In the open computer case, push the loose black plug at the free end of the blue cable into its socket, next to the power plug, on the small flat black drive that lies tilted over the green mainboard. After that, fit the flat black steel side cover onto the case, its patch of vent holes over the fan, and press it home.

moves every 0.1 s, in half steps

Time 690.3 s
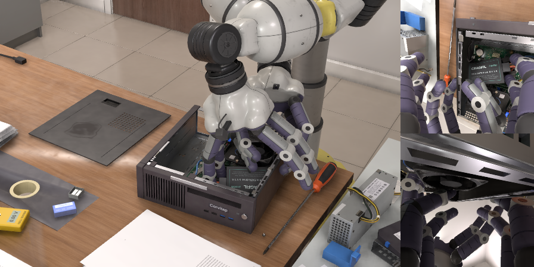C534 R543708536492550414600505494050t529462735i529538734m471538735r471462734e487628702 L537712528534594491414535536202t529615735i529385734m471385735r471615735e599635610

L501502502
R499502498 L503504500t501500500
L504504499
Rt500500501 L504504499
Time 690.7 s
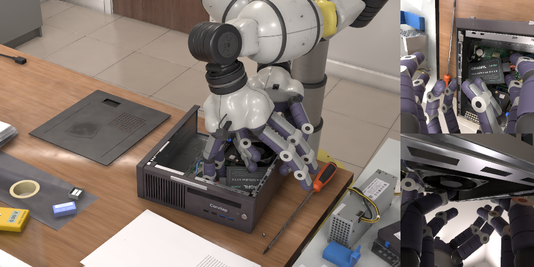C534 R542708536492550414600505494050t529462735i529538734m471538735r471462734e487628702 L537712528534594491414535536202t530615735i529385734m471385735r471615735e600635610

L504504499
L504504499t499500500
R499500498 L503506500499500496500
Rt500499499 L503506500
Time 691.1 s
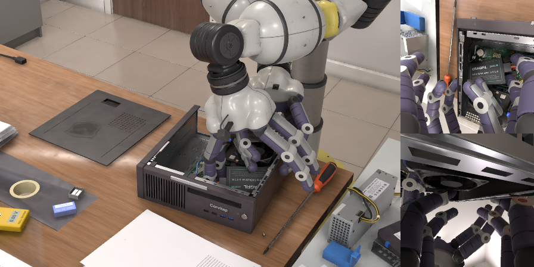C534 R542708536492550414600505494050t529462735i529538734m471538735r471462734e487628702 L537713528534594491414535536202t530616734i529385734m471385735r471616734e600635609

L506506501
R499502498
L504506499t500498501r500499500
Rt501500500 L503506500
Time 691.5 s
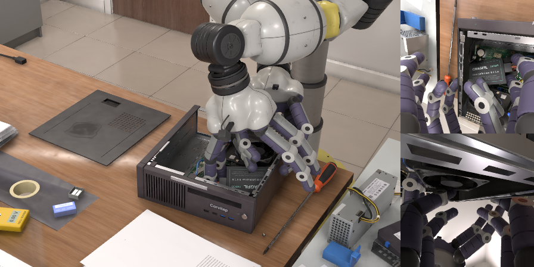C534 R542708536492550414600505494050t529462734i529538734m471538735r471462734e487628702 L538713527534594491413534536202t530617734i529385734m471385735r471617734e601636609

Lt499497502
Lt499496502r500498501
hold
Lt500496501
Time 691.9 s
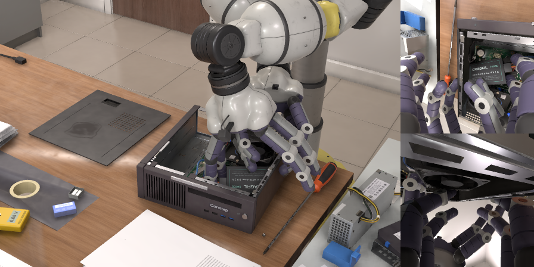C534 R542708536492550414600505494050t530462734i529538734m471538735r471462734e487628702 L538713527534594491413534536202t529617735i529385734m471385735r471616734e601636609

hold
L501504502
Rt499500500 L500502503t500496501
R500502500 L498500504
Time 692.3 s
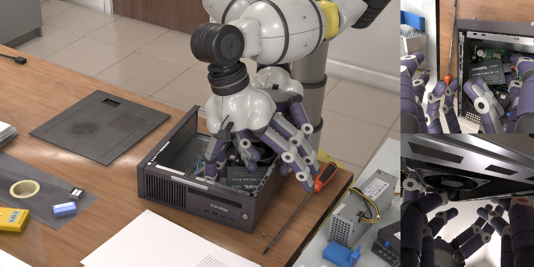C534 R542708536492550414600505494050t530462734i529538734m471538735r471462734e487628702 L538713527534594492413534536202t529616735i529385734m471385735r471615735e600635609

Rt499500501i500499500 L497500503
R501500502 L497498503
L495498504
Rt501499500 L497498503r500501500
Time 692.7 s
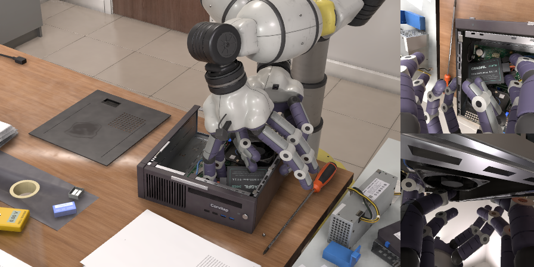C534 R542708536492550414600505494050t529462735i529538735m471538735r471462734e487628702 L537712528535593491414536536202t529614735i529385734m471385735r471614735e598634611

L500498503t500499500
L503500503
Lt500501500
L504502499
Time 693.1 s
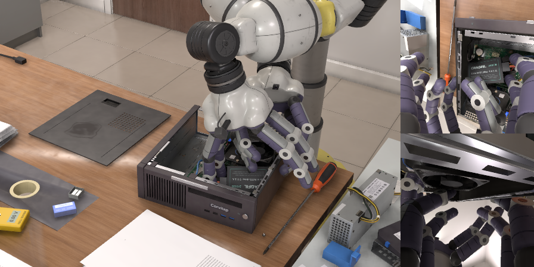C534 R542708536492550414600505494050t530462735i529538735m471538735r471462734e487628702 L537712528535593491414536536202t530614735i529385734m471385735r471615735e599635610

hold
L504502499
R497502500t500500499 L506504501
L506504501499502496500
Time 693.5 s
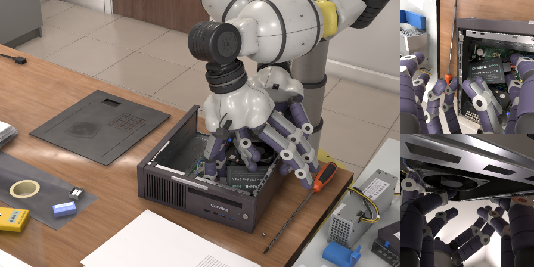C534 R542708536492550414600505494050t530462735i529538735m471538735r471462734e487628702 L537712528535593491414536536202t530616735i529385734m471385735r471615735e601636609

R497502500 L504506499
R494502499 L504506499
Rt500500501 L507508499499500496500
Ri500499500 Lr500499500
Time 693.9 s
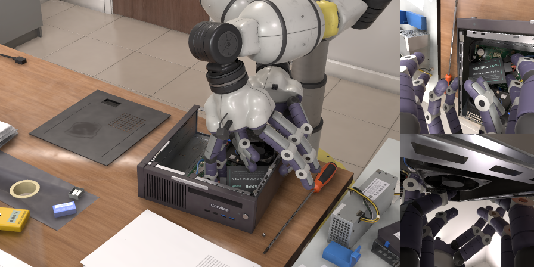C534 R542708536492550414600505494050t529463734i529539735m471538735r471462734e487628702 L538712528535593490414536537202t530617734i529385734m471385735r471616735e601636609

hold
hold
Rt500499500i500497499 L504506499498502494500t499496501
R496500498503500500500 L503506497496506493500
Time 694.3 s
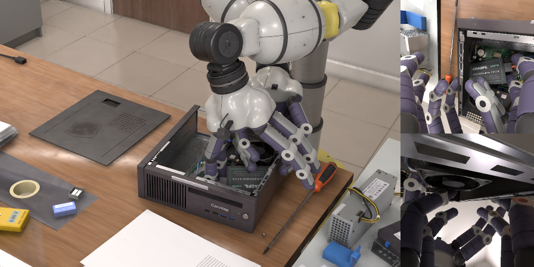C534 R542708536492550414600505494051t529463735i529539735m471538735r471462734e487628702 L538712528535593490414536537202t530618734i529385734m471385735r471616734e602636609

Rt500498500 L503504497495506491500
R496500498503500500500i500496499 L503506497497506490500t499495502r500498500
R496500498 L503506497497506490500
R494500499503500500500i500495499 L504506499495506491500r500497501
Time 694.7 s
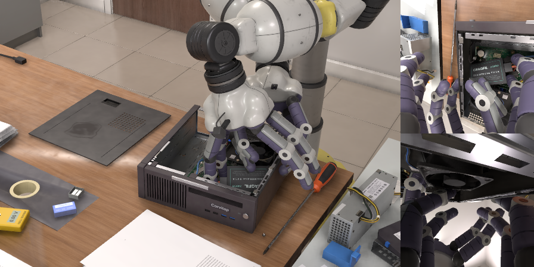C534 R541708536492552415600505494053t529462734i529540735m471538735r471462734e487627702 L538711527537592488417538540202t529617734i529385734m471385735r471616734e600636610

R494500499503500500500i500494499 L506506498495506491500t500494502r500497501
L505506496497506490500
R493500498503500500500i500493499 L503506497497506490500t500493502r500496502
Rt501500501i500492499 L504506499495506491500e496496501
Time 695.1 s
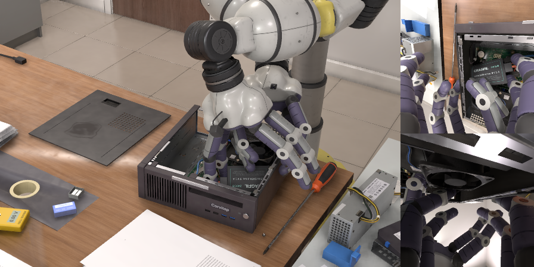C534 R541708536492553416600505494054t529462734i529541735m471538735r471462734e488626702 L537711526538591485419540542202t530617734i529385734m471385735r471615734e600636610

Ri500491498 L507508499495504491500t499493502
Rt501500500i500490498
Ri500489498 L507510499
Rr500499501 Lt499494502
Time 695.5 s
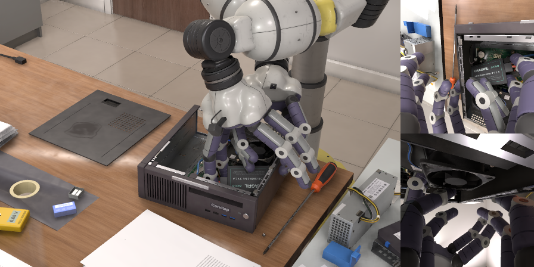C534 R541708536492554416600505494054t530462735i529541735m471538735r471463734e488626702 L537711526538591484419541543202t530615734i529385734m471385735r471615734e601635609

Ri500488497
Rt499501500i500488497
Ri500487497
R496502498i500487497 L506508501
Ri500486497 L503506500498502494500t498494503r500497502
R497500500i500486496 L503504500498500494500
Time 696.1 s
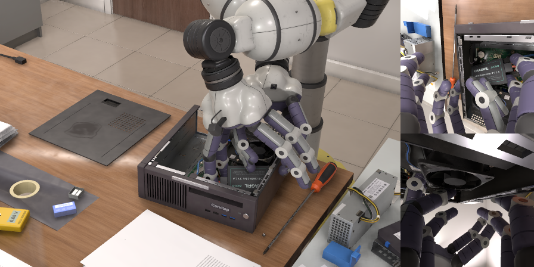C534 R541708536492554416600505494052t529462735i529540735m471538735r471462735e488626701 L537711526538591484419541543202t529615735i529385734m471385735r471615735e601635609

R499500498 L503502500499500496500
R499500498t500501499i500486496 L500500503499500496500t499494502
L500500503500500497500r500499500
R498500501500500503500 L499500506502496496500t500495501r500500499
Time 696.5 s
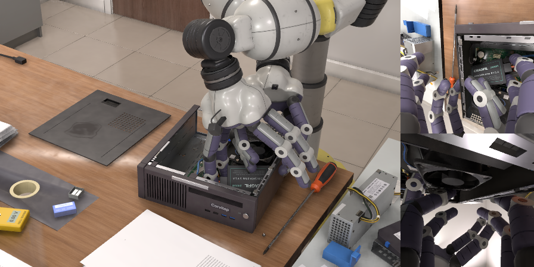C534 R542708536492554416600505494049t529462734i529537734m471538735r471462735e488626701 L537710527538591484419541542202t529614736i529385734m471385735r471613736e600634609

R498500501501500504500t501501500 L499502506503494497500t500496501r500502499
R497500500501500504500 L498500507502494499500t500497500r500503499
R497502500501500504500i500490498 L501500507500494500500t500499500r500502499
L501502507t500500499
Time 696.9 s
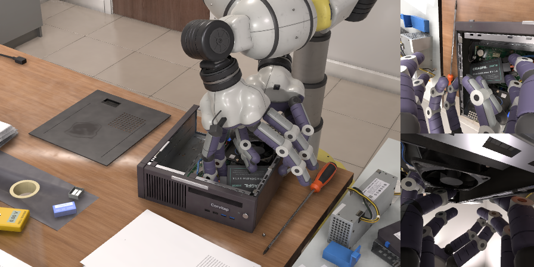C534 R542708536491554416600507494047t530463734i529535734m471538735r471462735e490626701 L536710528538592488417540538201t529612736i529385734m471385735r471615735e596632612

L501502504t500501500
Ri500492498 L501500504500500497500t500501500
L503500503t500502500
Ri500493499 L504502502
